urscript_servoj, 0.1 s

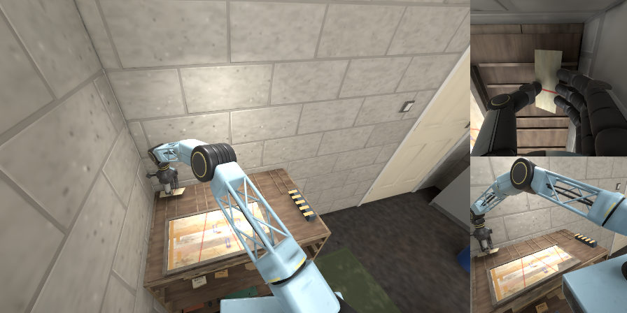R joints -29 66 20 55 -20 62 39, 766 549 71, 0 0 -100, 99 14 0, 25, tips 0 -25 176, 30 23 178, 0 23 178, -30 23 178. Torso joints 571. Base. Camera 27 200 885, 79 -4 -61, -5 -100 0
servoj([-0.5135, 1.1519, 0.3409, 0.9513, -0.3544, 1.0838, 0.6858])
rq_move(213)
set_thumb([0.000, -0.025, 0.176])
set_index([0.030, 0.023, 0.178])
set_middle([0.000, 0.023, 0.178])
set_ring([-0.030, 0.023, 0.178])
set_torso([0.571])
set_base([0.000, 0.000, 0.0000])

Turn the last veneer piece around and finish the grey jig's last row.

servoj([-0.4893, 1.0410, 0.3000, 1.1402, -0.3022, 1.0046, 0.8877])
rq_move(238)
set_thumb([0.000, -0.020, 0.174])
set_index([0.030, 0.020, 0.178])
set_middle([0.000, 0.021, 0.177])
set_ring([-0.030, 0.021, 0.177])
